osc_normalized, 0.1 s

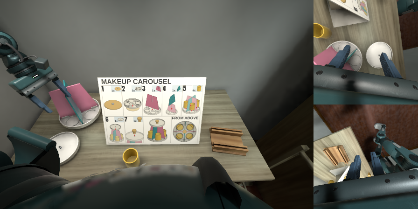R 317 -377 241, -7 25 -97, -97 -25 0, 25. L 306 474 225, -2 -35 -94, -100 7 0, 74. Base. Head 19 48. Camera 104 26 583, 63 22 -74, 33 -95 0

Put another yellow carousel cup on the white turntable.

[0.000, 0.000, 0.000, 0.000, 0.000, 0.000, 0.54, -0.024, -0.126, -0.077, -0.014, 0.005, -0.003, -0.35, 0.000, 0.000, 0.000, 0.000, 0.000]
